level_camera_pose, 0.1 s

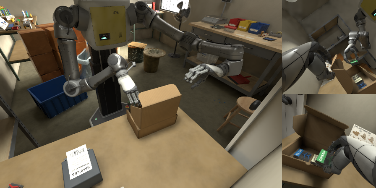R -8 491 544, 28 95 -12, 33 -22 -92, 47, tips 13 17 134, 25 80 135, 6 81 135, -11 81 131. L 251 366 549, -69 67 -27, 62 74 24, 55, tips 13 -15 134, 25 -87 135, 6 -86 135, -12 -88 131. Base. Camera 618, 2 63 78, 100 -3 0
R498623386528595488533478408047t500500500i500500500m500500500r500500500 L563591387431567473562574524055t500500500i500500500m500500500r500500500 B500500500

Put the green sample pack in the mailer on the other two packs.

R511624389528596491541480411033t501515498i499492499m500495499r500497499
